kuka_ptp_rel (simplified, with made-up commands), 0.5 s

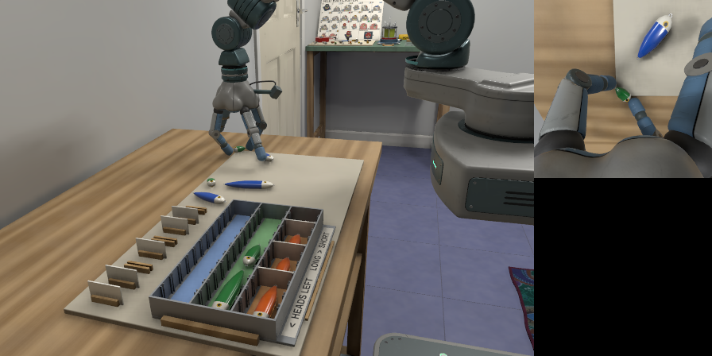R joints 44 -40 43 96 0 41 -48, 600 -148 22, 0 0 -100, 72 69 0, 34, tips 0 -27 157, 123 0 139, 0 26 157, -123 0 139. Torso joints 571. Base. Camera 235 796 370, 28 -88 -39, -96 -29 -4

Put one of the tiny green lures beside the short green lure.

PTP_REL {A1 0.00, A2 -0.13, A3 -2.46, A4 0.54, A5 0.00, A6 1.93, A7 -0.12}
GRIP(30.4)
SET_index({index_x 0.5, index_y 0.0, index_z -1.0})
SET_ring({ring_x 0.9, ring_y 0.0, ring_z 1.1})
